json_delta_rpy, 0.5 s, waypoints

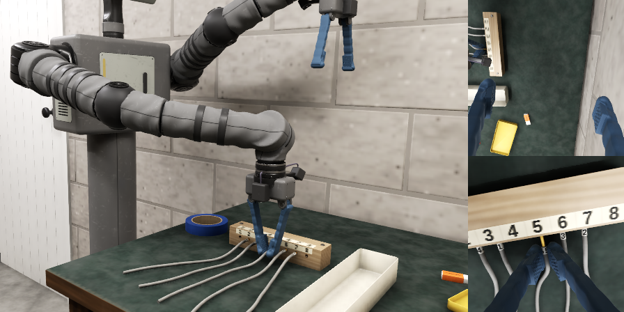R 661 3 30, 2 0 -100, 99 13 2, 5. L 627 265 435, -1 0 -100, 0 100 0, 124. Camera 1225 -672 373, -70 70 -16, 70 71 3

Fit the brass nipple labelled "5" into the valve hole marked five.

{"right": {"position": {"x": -2.3, "y": 9.0, "z": -0.2}, "rotation": {"roll": 0.3, "pitch": 0.1, "yaw": -0.3}, "grip": 0.00}, "left": {"position": {"x": -0.1, "y": 0.0, "z": -0.1}}}
